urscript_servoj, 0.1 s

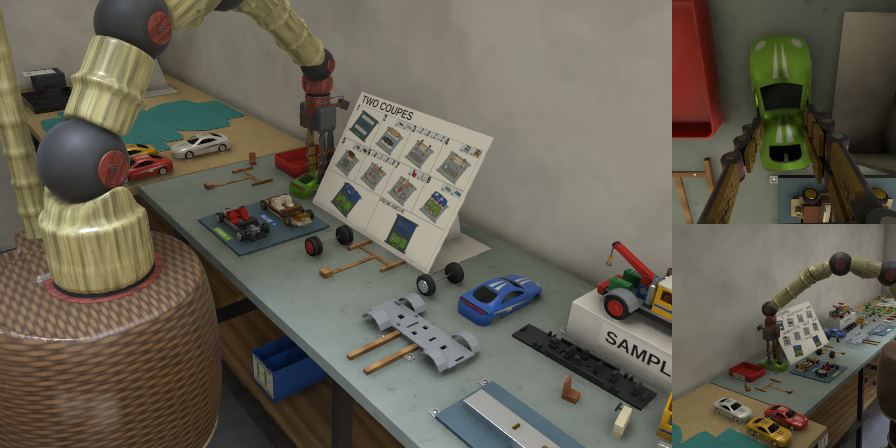R joints -27 37 29 60 0 53 -156, 673 324 53, 0 -1 -100, 6 -100 1, 45. Torso joints 190. Base. Camera -147 -896 647, 52 72 -46, 81 -58 1
servoj([-0.4690, 0.6504, 0.5075, 1.0549, -0.0082, 0.9223, -2.7243])
rq_move(167)
set_torso([0.190])
set_base([0.000, 0.000, 0.0000])

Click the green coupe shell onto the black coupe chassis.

servoj([-0.4721, 0.6135, 0.4967, 1.0701, -0.0076, 0.9532, -2.7220])
rq_move(203)
set_base([0.000, 0.000, -0.0001])
